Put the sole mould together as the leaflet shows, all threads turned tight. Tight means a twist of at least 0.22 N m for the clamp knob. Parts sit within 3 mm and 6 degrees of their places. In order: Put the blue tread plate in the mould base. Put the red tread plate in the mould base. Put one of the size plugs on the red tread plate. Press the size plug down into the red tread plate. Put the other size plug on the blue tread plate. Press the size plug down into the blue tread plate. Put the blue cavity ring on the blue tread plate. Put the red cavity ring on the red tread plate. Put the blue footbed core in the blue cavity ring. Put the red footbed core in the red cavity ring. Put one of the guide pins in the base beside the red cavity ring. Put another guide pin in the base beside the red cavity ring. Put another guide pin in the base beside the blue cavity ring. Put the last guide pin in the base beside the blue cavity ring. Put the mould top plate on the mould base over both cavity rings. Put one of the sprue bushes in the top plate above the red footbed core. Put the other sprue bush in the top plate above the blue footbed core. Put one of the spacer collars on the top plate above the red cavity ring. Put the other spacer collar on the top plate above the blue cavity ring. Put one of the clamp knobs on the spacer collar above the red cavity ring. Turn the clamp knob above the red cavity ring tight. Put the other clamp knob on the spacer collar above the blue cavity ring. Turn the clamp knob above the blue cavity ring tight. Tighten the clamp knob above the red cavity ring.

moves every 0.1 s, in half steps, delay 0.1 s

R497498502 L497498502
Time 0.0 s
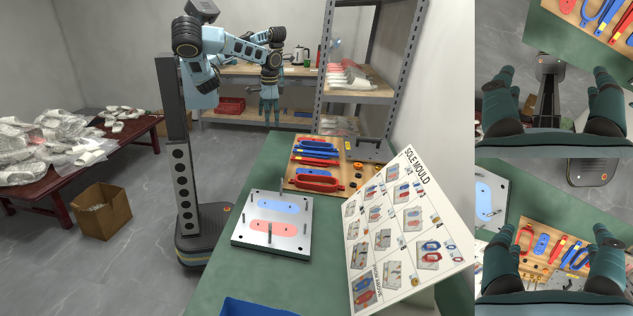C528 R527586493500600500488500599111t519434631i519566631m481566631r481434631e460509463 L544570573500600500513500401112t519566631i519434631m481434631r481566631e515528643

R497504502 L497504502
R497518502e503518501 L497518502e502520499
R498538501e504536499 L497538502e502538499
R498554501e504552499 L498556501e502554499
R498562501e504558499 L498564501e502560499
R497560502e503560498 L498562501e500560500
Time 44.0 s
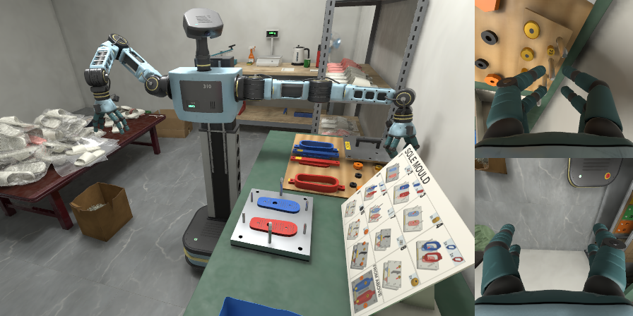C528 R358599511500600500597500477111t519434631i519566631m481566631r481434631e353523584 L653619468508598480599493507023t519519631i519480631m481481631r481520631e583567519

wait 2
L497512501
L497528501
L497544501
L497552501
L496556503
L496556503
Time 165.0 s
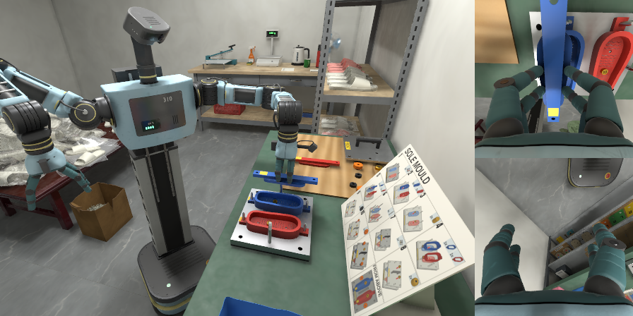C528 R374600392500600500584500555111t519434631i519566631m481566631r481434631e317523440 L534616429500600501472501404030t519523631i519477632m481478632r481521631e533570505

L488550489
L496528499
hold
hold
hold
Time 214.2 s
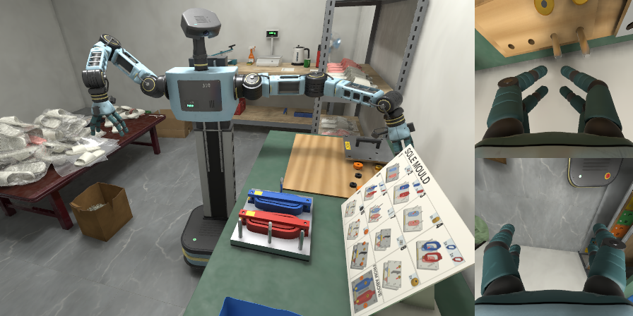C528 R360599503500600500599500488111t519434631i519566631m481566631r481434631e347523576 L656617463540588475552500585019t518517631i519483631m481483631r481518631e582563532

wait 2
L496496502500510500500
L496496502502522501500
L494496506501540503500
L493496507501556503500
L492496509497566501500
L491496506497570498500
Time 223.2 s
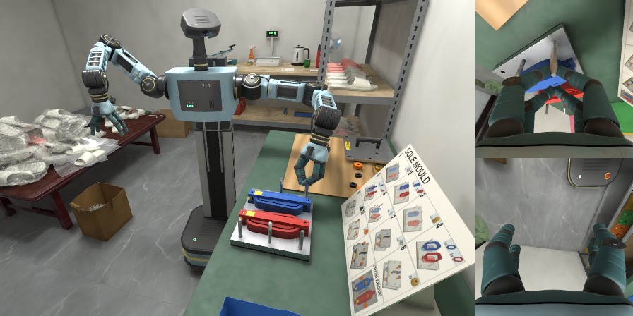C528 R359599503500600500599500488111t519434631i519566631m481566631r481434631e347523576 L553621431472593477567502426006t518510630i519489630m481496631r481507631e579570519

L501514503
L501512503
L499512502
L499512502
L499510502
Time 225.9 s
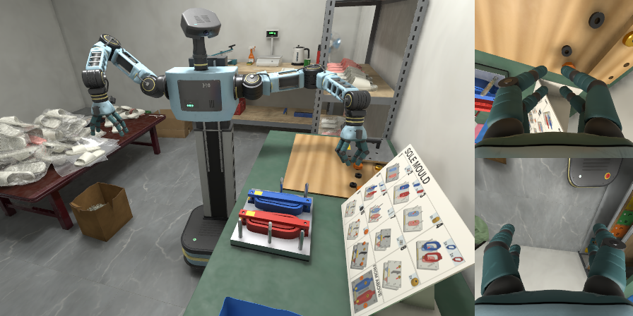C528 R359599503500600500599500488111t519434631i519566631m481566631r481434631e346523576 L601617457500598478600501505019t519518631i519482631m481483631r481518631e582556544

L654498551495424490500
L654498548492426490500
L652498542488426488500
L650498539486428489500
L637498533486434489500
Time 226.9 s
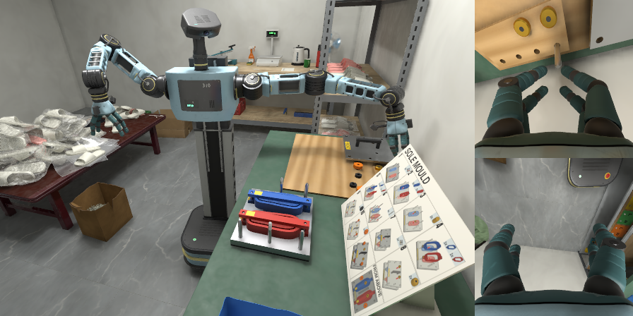C528 R360599503500600500599500488111t519434631i519566631m481566631r481434631e346523576 L658617474530593480555500583019t519518631i519482631m481483631r481518631e582562534

hold
L500498500498498499500
hold
hold
hold
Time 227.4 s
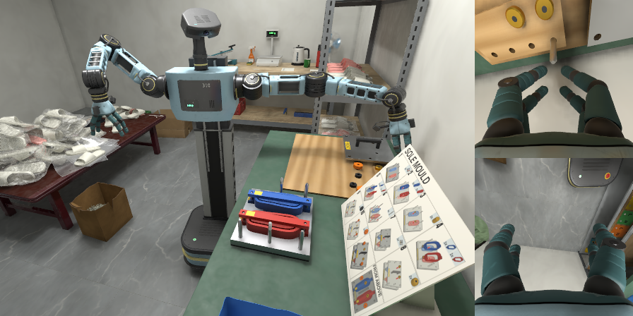C528 R360599503500600500599500488111t519434631i519566631m481566631r481434631e347523576 L660617475532593481552500585019t519518631i519482631m481483631r481518631e582563532

hold
hold
hold
hold
L496496502
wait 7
L499498502500494500500
L499502502500484500500
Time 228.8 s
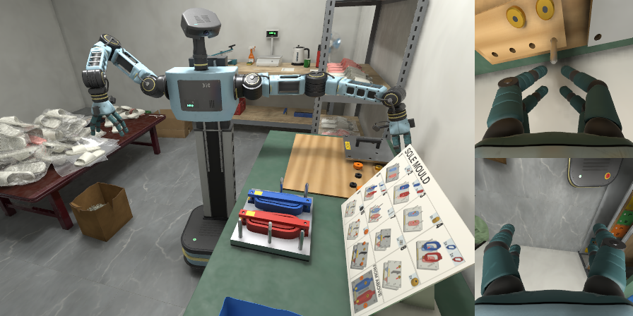C528 R360599503500600500599500488111t519434631i519566631m481566631r481434631e347523576 L660617474532593481552500586019t519518631i519482631m481483631r481518631e582563532

L500504504500472500500
L500508504500462500500
L500516504500464500500
L500524504500470500500
L498530503501482498500
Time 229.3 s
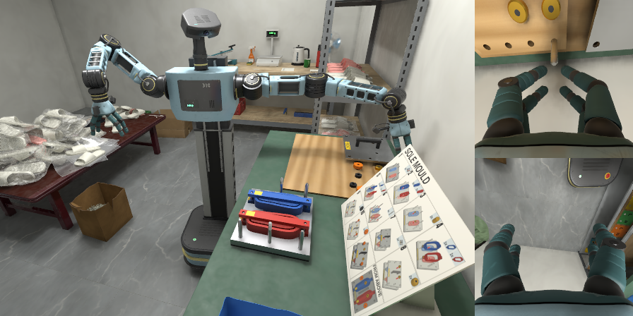C528 R360599503500600500599500488111t519434631i519566631m481566631r481434631e347523576 L661619475535593486536500593019t519518631i519482631m481483631r481518631e582564530

L498530503501490498500
L498520503
hold
hold
hold
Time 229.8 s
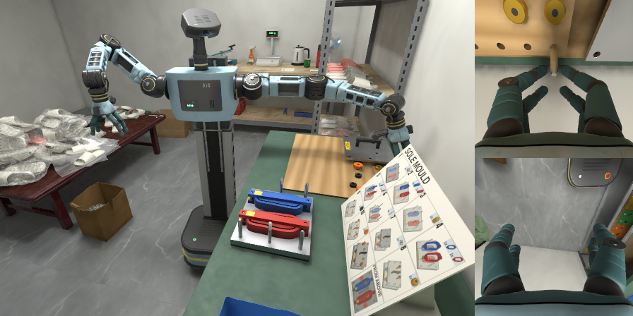C528 R360599503500600500599500488111t519434631i519566631m481566631r481434631e347523576 L661624475536593490528500596019t519518631i519482631m481483631r481518631e582565529

hold
Lt500494500i500505500m500505500r500495500
hold
Lt500494500i500505500m500505500r500495500
Lt500494500i500505500m500505500r500495500
Lt500499500i500501500m500505500r500495500
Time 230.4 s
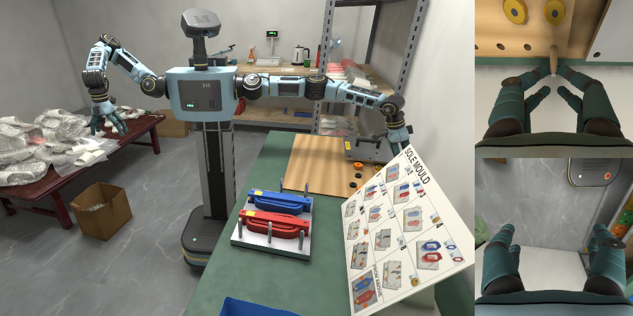C528 R360599503500600500599500488111t519434631i519566631m481566631r481434631e347523576 L661624475536593490528500596010t519512632i519486631m481487631r481513631e582565529

Lm500505500r500495500
Li500500499m500505500r500495500
L499500502m500505500r500495500
Lt500492497i500510496m500507496r500493496
Lt500487494i500519492m500515491r500485491
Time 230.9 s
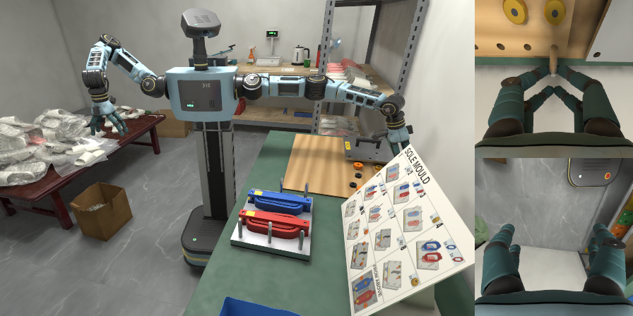C528 R360599503500600500599500488111t519434631i519566631m481566631r481434631e347523576 L661624475536593490528500596010t519512632i519486631m481493632r481507632e582565529

Lt500483492i500525488m500520487r500480487
Lt500485493
L499484502m500519489r500481489
L498460503i500523489
L482436496502506501500t500490496i500516493m500512494r500488494
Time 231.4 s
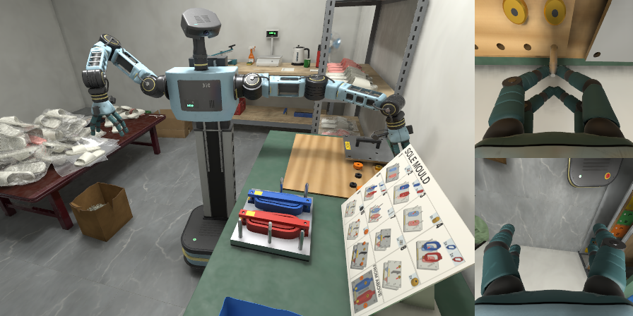C528 R360599503500600500599500488111t519434631i519566631m481566631r481434631e347523576 L661623475536593490528500596006t519510631i519488631m481495630r481505630e582565529

L453420488505520503500t500493498i500511496m500507497r500493497
L417426475510536506500t500493497i500512495m500508496r500492496e508474545
L382448463514554511500t500491496i500515494m500511495r500489495e503476549
L357474454518564513500t500489495i500517493m500513493r500487493e501478540
L343490450518570513500t500488494i500519491m500515492r500485492e501482533
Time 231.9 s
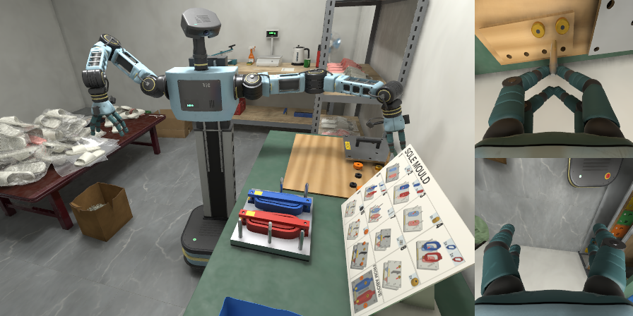C528 R359599503500600500599500488111t519434631i519566631m481566631r481434631e347523576 L648611471531594488547496588007t519510631i519487631m481494630r481506630e583561535

L337498449517574515500t500486494i500521490m500517491r500483491
L335498448514576516500t500485493i500523488m500519489r500481489
L333500451512578515500
L332500453509578515500
L331500454508578514500
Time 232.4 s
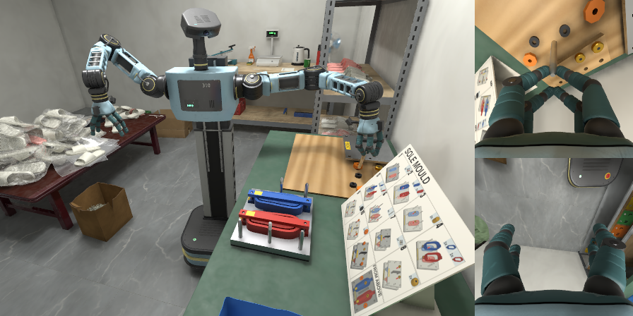C528 R360599503500600500599500488111t519434631i519566631m481566631r481434631e347523576 L616611460517598487584493555006t519509631i519488631m481495630r481505630e583558540

L330498459505578515500
L330498463503578514500
L331498466501578514500
L330500470498578515500
L328500474494578513500
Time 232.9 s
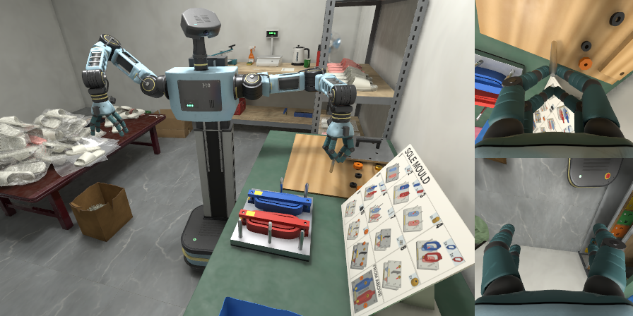C528 R359599503500600500599500488111t519434631i519566631m481566631r481434631e347523576 L583611452501599485600500505006t519509631i519488631m481495630r481505630e583559537

L328498478492578514500
L327498483490578513500
L328498486488578512500
L326500489485576512500
L326502489484576511500
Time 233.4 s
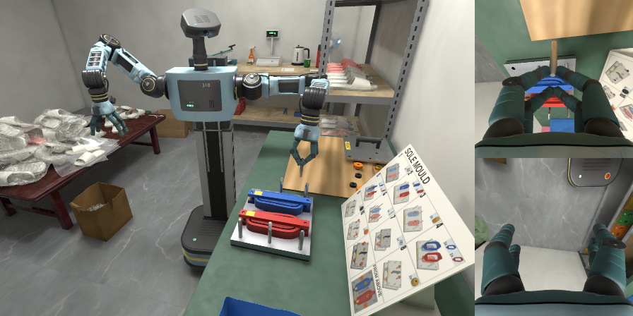C528 R359599503500600500599500488111t519434631i519566631m481566631r481434631e347523576 L550611447486598483589505454006t519509631i519488631m481495630r481505630e582563530

L328504490481574512500
L336510491481570512500e478534432
L353518494482562510500
L385526495483550508500
L422532497487534506500
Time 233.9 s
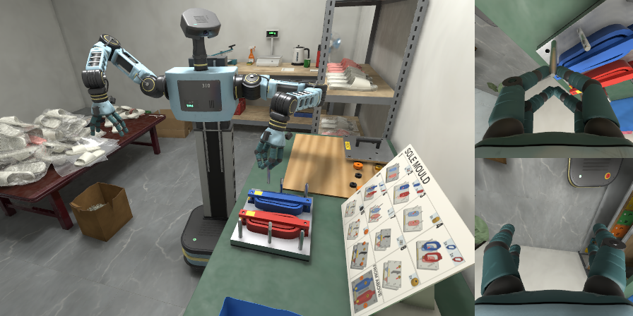C528 R359600503500600500599500488111t519434631i519566631m481566631r481434631e347523576 L518613445472594482558502418006t519509631i519488631m481495630r481505630e578570518

L455528500492520505500
L480518502
L492508502
hold
hold
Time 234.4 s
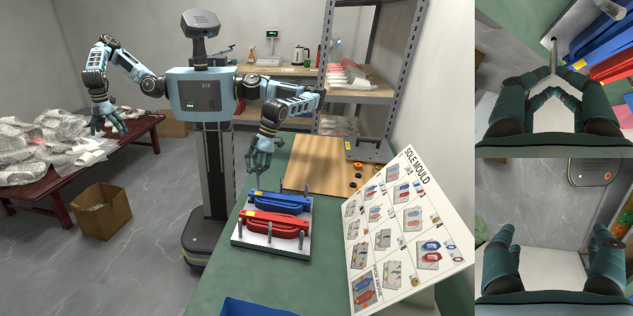C528 R359599503500600500599500488111t519434631i519566631m481566631r481434631e347523576 L510617444467593482548500412006t519509631i519488631m481495630r481505630e576573514

hold
hold
hold
hold
L502500504
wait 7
L500500500
L500502500502500501500
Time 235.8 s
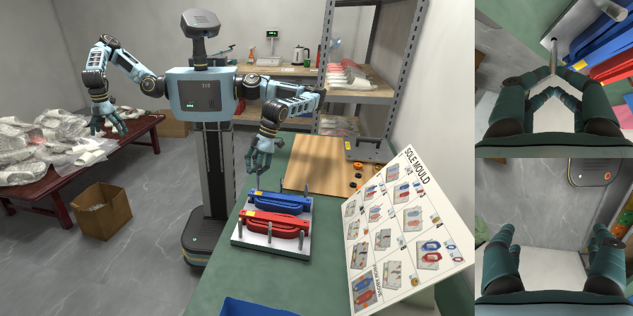C528 R359599503500600500599500488111t519434631i519566631m481566631r481434631e347523576 L510617445467593482548500412006t519509631i519488631m481495630r481505630e576573514

L501504498503500502500
L500506500
L500506500504500500500
L500508500
L500510500
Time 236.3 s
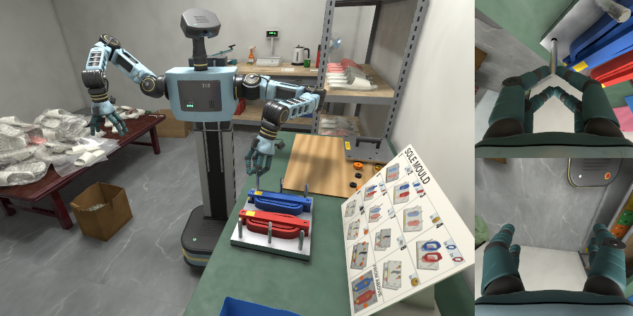C528 R359599503500600500599500488111t519434631i519566631m481566631r481434631e347523576 L510618444466593484548502412006t519509631i519488631m481495630r481505630e576573513

L499512502500500500500
L501514503
L501514503
L501514503
L499512502t500487494i500524487
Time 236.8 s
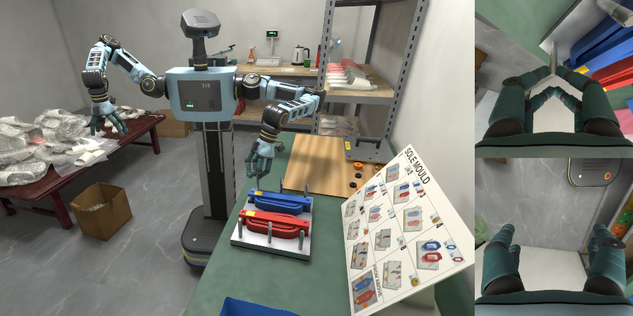C528 R359599503500600500599500488111t519434631i519566631m481566631r481434631e347523576 L511621444466593484548502412006t519509631i519488631m481495630r481505630e576574513

L499512502
L499512502
L501512503
L501512503
L501510503
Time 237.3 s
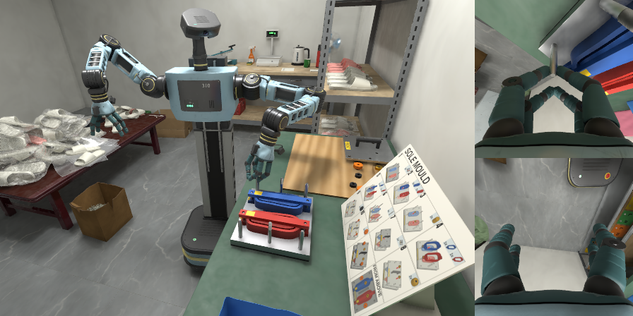C528 R359600503500600500599500488111t519434631i519566631m481566631r481434631e347523576 L510624444466593484548502412006t519510631i519488631m481495630r481505630e576575513

hold
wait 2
L500500500t500493497i500512495m500510495r500490495
L500498500t501500500i500499500m500501500r500501500
Lt500502500i500498500m500498500r500502500
L501494503t500504500i500496500m500496500r500504500
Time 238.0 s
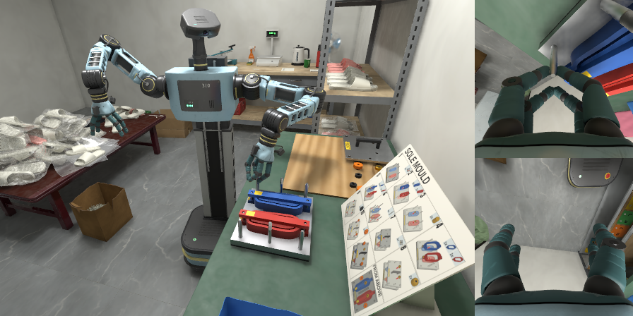C528 R359600503500600500599500488111t519434631i519566631m481566631r481434631e347523576 L510625444467593484548502412007t519510631i519487631m481494630r481506630e576575513

L501472503t500511500i500490500m500487500r500511500
L507448504t500511500i500489500m500487501r500512501
L539434517499506497500t500507500i500495500m500489501r500511501
L577434531499510494500
L620452546497516489500m500497500
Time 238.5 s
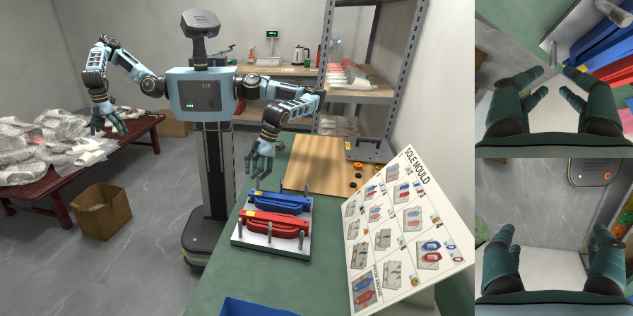C528 R359600503500600500599500488111t519434631i519566631m481566631r481434631e347523576 L512619444467593484547502412029t519522631i519477631m481482631r481518631e576573514

L647472555498520487500m500498500
L660490561498522487500
L664496561498524487500
L666498562499522486500
L666498562499522486500
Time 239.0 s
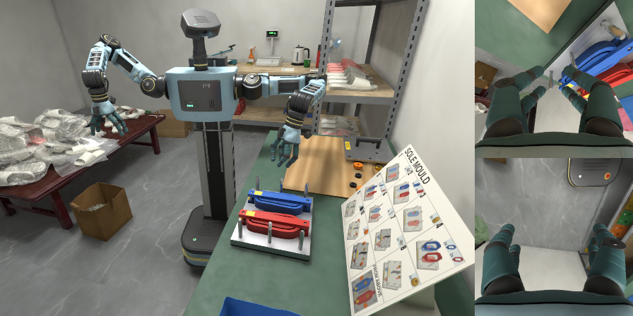C528 R359599503500600500599500488111t519434631i519566631m481566631r481434631e347523576 L535613453471595486537498407028t519522631i519478631m481479631r481521631e582562533

L665498564499522486500e497464578
L665500564499524486500
L667500565499524486500
L667500565501524487500
L664498569501524487500
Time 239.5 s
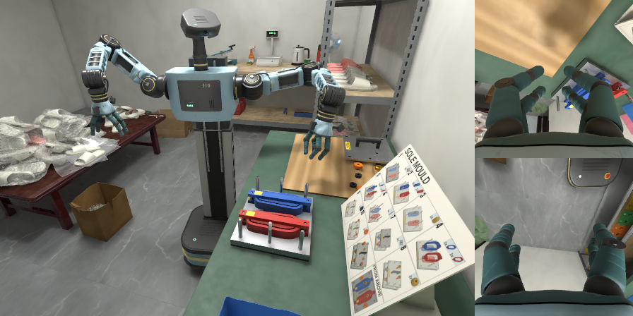C528 R359599503500600500599500488111t519434631i519566631m481566631r481434631e346523576 L571613466478597489520494402028t519522631i519478631m481479631r481521631e582554548

L662500572502524485500
L660500575502524485500
L659500582502524485500e498502515
L655498588502524485500
L649500597502524485500
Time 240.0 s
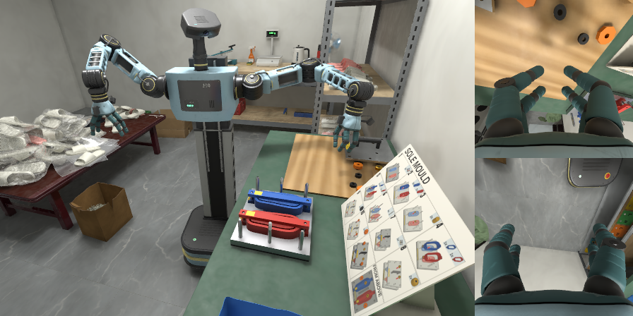C528 R359599503500600500599500488111t519434631i519566631m481566631r481434631e347523576 L603613480485599493504493400028t519522631i519478631m481479631r481521631e581552553

L642500604504524486500
L634500613504524486500
L625500624504522486500
L617502634504522486500
L609508640506522487500
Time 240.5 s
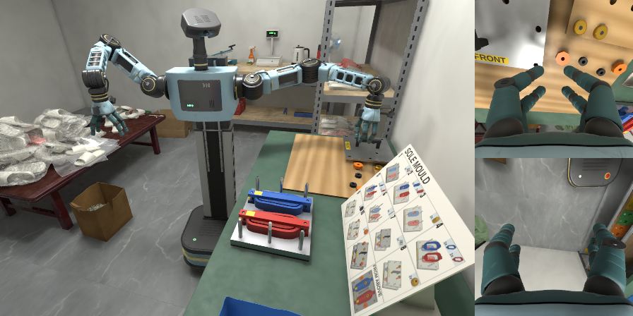C528 R360599503500600500599500488111t519434631i519566631m481566631r481434631e346523576 L632613500492600496487495401028t519522631i519478631m481479631r481521631e581552555

L600518639506522487500
L585536625505520489500
L570550604504516490500
L546556571504510493500
L527550540503506495500
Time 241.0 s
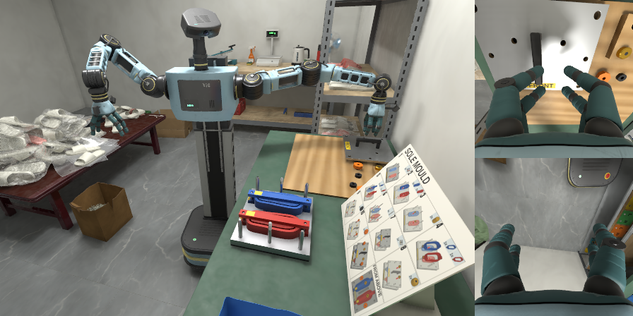C528 R360599504500600500599500488111t519434631i519566631m481566631r481434631e346523576 L651618526498600498473498404028t519522631i519478631m481479631r481521631e581556555

L513534517
hold
L499504502
hold
hold
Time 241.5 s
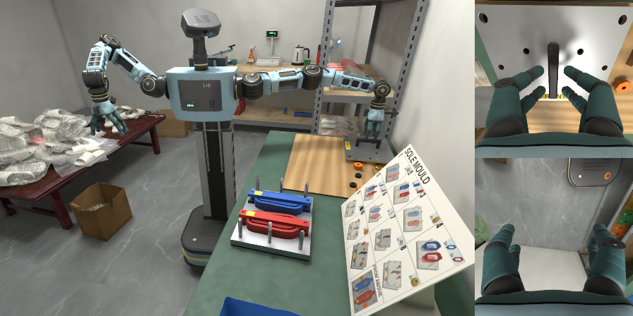C528 R360599503500600500599500488111t519434631i519566631m481566631r481434631e346523576 L655625530500600500471499404028t519522631i519478631m481479631r481521631e582559552

hold
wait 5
L496498500
hold
hold
hold
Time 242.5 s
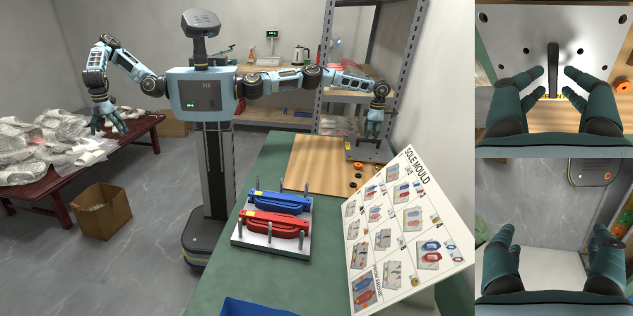C528 R360599504500600500599500488111t519434631i519566631m481566631r481434631e347523576 L654625530500600500471500404028t519522631i519478631m481479631r481521631e582559553

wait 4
L498514503e501512503
L497528505
L498536503
L498532503
L497522501
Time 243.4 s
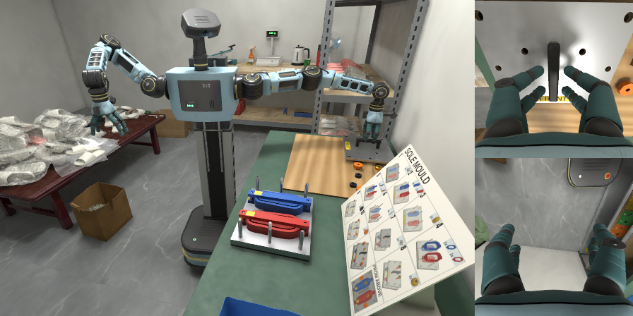C528 R360599504500600500599500488111t519434631i519566631m481566631r481434631e347523576 L654628531500600500471500404028t519522631i519478631m481479631r481521631e582561553

hold
hold
hold
hold
Lt500489500i500511500m500510500r500495500
hold
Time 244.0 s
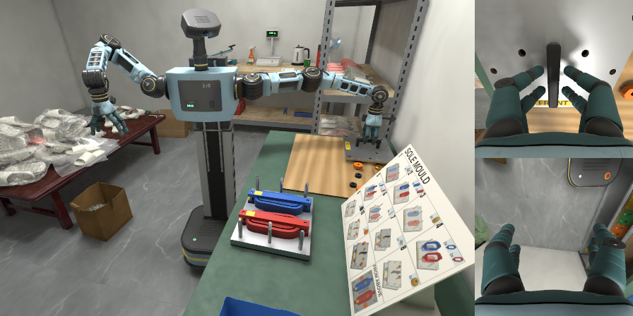C528 R360599504500600500599500488111t519434631i519566631m481566631r481434631e347523576 L654631531500600500471500404028t519522631i519478631m481479631r481521631e582562553

Lt500495500i500505500m500505500r500495500
Lm500500499r500495500
Li500500499m500500499r500495500
Lt500498499i500503499m500503499r500499499
Lt500484493i500525489m500525489r500478490
L499498502t500471483i500543471m500543471r500461472
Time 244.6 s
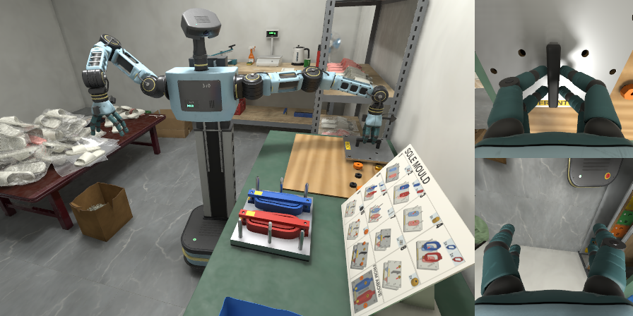C528 R360599503500600500599500488111t519434631i519566631m481566631r481434631e347523576 L654631531500600500471500404016t519515631i519483631m481483631r481515631e582562553

Lt500463473i500550453m500550453r500452455
Lt500464474i500549454m500549454
L497484501m500548455r500453456
L497462501t499465475
L489426495
L475382487
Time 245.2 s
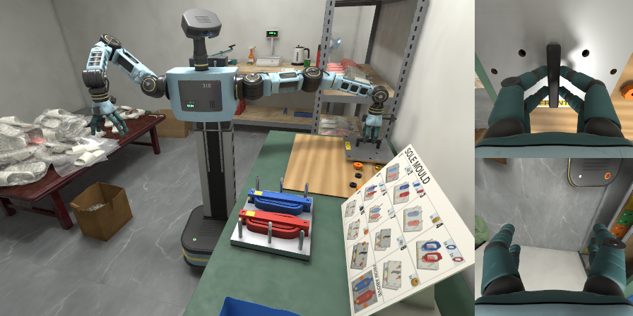C528 R360599503500600500599500488111t519434631i519566631m481566631r481434631e347523576 L654631531500600500470500404011t519513630i519486631m481487631r481513630e582562553

L451364470
L422352447e477436549
L398382425e475446548
L380418409e474456545
L369456400
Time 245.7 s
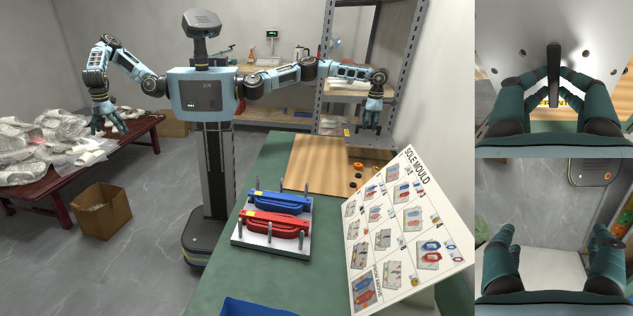C528 R360599504500600500599500488111t519434631i519566631m481566631r481434631e346523576 L647611525500600500471500404011t518513630i519486631m481486631r481513630e578550562

L364478397
L360490395
L359492397
L359492397
L359490397
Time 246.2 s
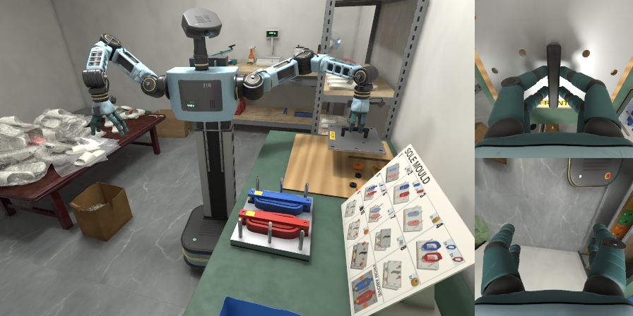C528 R360599503500600500599500488111t519434631i519566631m481566631r481434631e346523576 L620605503501600501470501404010t518513630i519486631m481486631r481513630e575544566

L360490395e518510455
L360490395
L360490395
L363490394
L364488393t501465476m500548454
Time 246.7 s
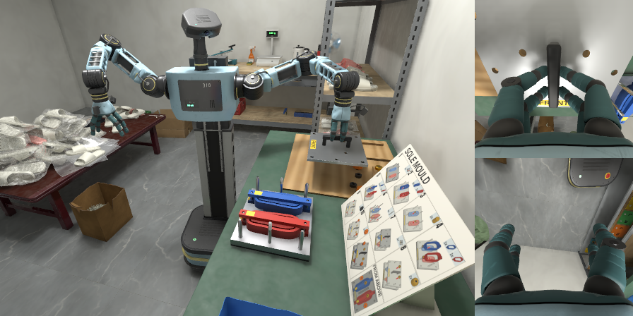C528 R360599503500600500599500488111t519434631i519566631m481566631r481434631e346523576 L593605482501600501471501404010t518513630i519486631m481486631r481513630e578545557

L365488391
L366488389
L369490389
L372488388
L376488386e456620339
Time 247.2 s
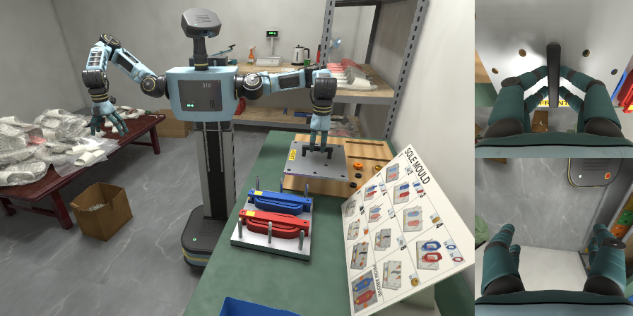C528 R360599503500600500599500488111t519434631i519566631m481566631r481434631e347523576 L568605460501600501470501405010t519513630i519486631m481487631r481513630e582558535

L379488381497498501500e431600338
L381488377e417556348
L384486372e406514355
L388488370e397484366
L398490376
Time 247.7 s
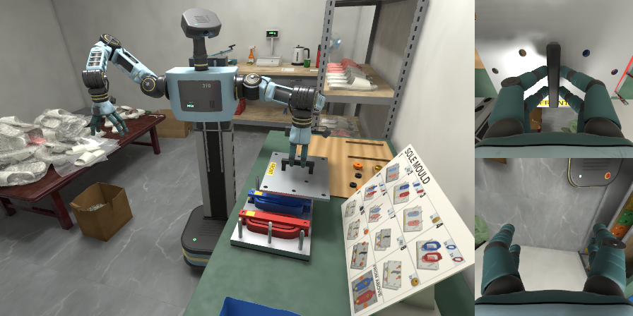C528 R360599503500600500599500488111t519434631i519566631m481566631r481434631e347523576 L545606436499600501472501404010t519513630i519486631m481487631r481513630e570576504

L409492388
L430498412
L449502438
L468500464
L486496484
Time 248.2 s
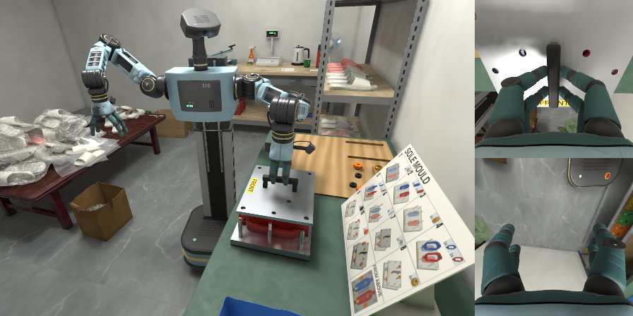C528 R359600503500600500599500488111t519434631i519566631m481566631r481434631e347523576 L529607415500600501471501404010t519513630i519486631m481487631r481513630e551572485

hold
L499488502
Lt499466477i500549453r500453455
hold
hold
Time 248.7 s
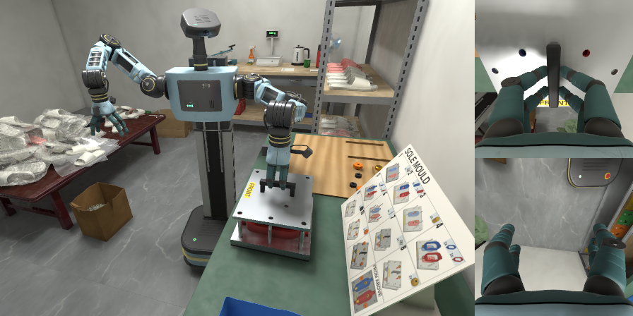C528 R360599503500600500599500488111t519434631i519566631m481566631r481434631e347523576 L526609412500600500471500404010t519513630i519486631m481487631r481513630e548572483

hold
L500486507
L499484509
hold
hold
hold
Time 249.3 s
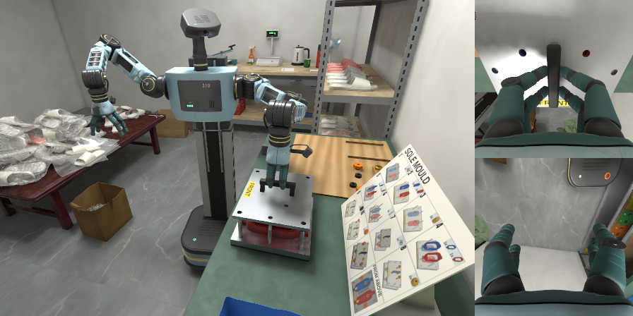C528 R360599503500600500599500488111t519434631i519566631m481566631r481434631e347523576 L526608412500600500471500404011t519513630i519486631m481486631r481513630e549572483

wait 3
L499490506500500500500
L499492506
L499494506503500499500
L500496504
L500498504503500499500
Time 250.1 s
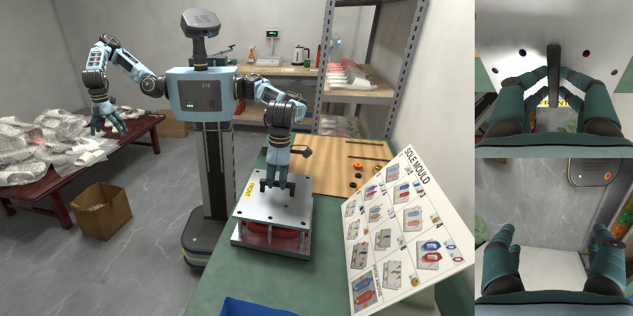C528 R360599503500600500599500488111t519434631i519566631m481566631r481434631e347523576 L526609412500600501471501404011t519513630i519486631m481486631r481513630e549572483

L498500503
L497500505
L497502505
L499502506
L499502506
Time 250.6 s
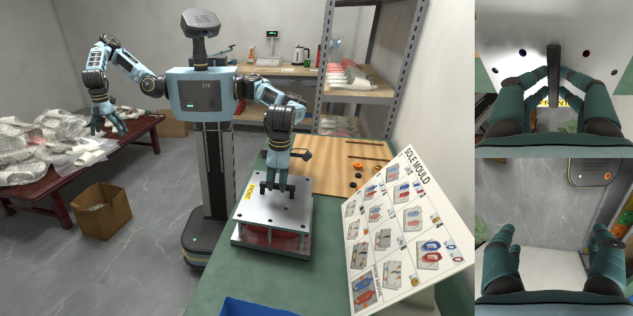C528 R360599503500600500599500488111t519434631i519566631m481566631r481434631e347523576 L526611412500600502471502404011t519513630i519486631m481486631r481513630e548573483

L499502506
L497502505
L498502503
L498502503
L500502504
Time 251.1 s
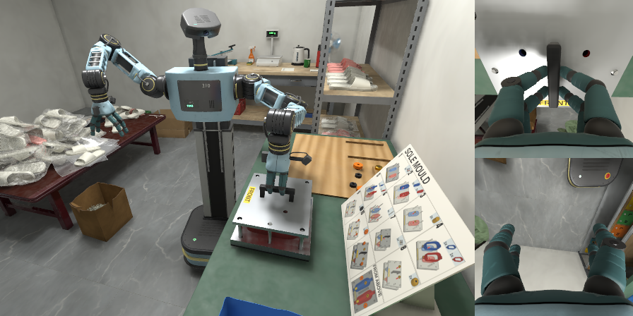C528 R360599503500600500599500488111t519434631i519566631m481566631r481434631e347523576 L526614412500600502471502404011t519513630i519486631m481486631r481513630e548574483

L499502506
L499502506
L499502506
L500502504
L498502503
